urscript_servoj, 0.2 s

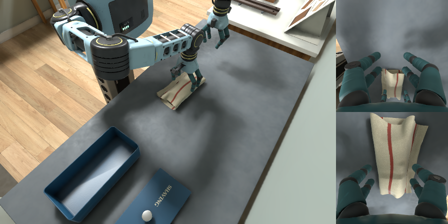R joints 103 17 -107 104 -81 75 87, 395 2 65, 0 0 -100, -100 4 0, 84, tips 18 -50 131, 19 50 131, -19 50 131, -19 -50 131. L joints 97 66 -89 126 -83 95 58, 385 228 131, 0 0 -100, 100 -3 0, 47, tips 18 32 131, 19 -31 131, -19 -32 131, -19 32 131. Torso joints 660. Base. Camera 697 -521 718, -33 45 -83, 79 61 1
servoj([1.8021, 0.2910, -1.8617, 1.8164, -1.4076, 1.3047, 1.5118]) # right
rq_move(64) # right
set_thumb([0.018, -0.050, 0.131]) # right
set_index([0.019, 0.050, 0.131]) # right
set_middle([-0.019, 0.050, 0.131]) # right
set_ring([-0.019, -0.050, 0.131]) # right
servoj([1.7002, 1.1490, -1.5569, 2.1909, -1.4512, 1.6496, 1.0127]) # left
rq_move(148) # left
set_thumb([0.018, 0.032, 0.131]) # left
set_index([0.019, -0.031, 0.131]) # left
set_middle([-0.019, -0.032, 0.131]) # left
set_ring([-0.019, 0.032, 0.131]) # left
set_torso([0.660])
set_base([0.000, 0.000, 0.0000])

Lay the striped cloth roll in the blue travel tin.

servoj([1.7662, 0.2753, -1.8966, 1.8051, -1.4473, 1.2658, 1.5204]) # right
rq_move(52) # right
set_thumb([0.018, -0.053, 0.131]) # right
set_index([0.019, 0.053, 0.131]) # right
set_middle([-0.019, 0.053, 0.131]) # right
set_ring([-0.019, -0.053, 0.131]) # right
servoj([1.6994, 1.1489, -1.5575, 2.1904, -1.4520, 1.6488, 1.0122]) # left
rq_move(147) # left
set_thumb([0.018, 0.031, 0.131]) # left
set_index([0.019, -0.032, 0.131]) # left
set_middle([-0.019, -0.031, 0.131]) # left
set_ring([-0.019, 0.031, 0.131]) # left
set_base([0.000, 0.000, -0.0004])
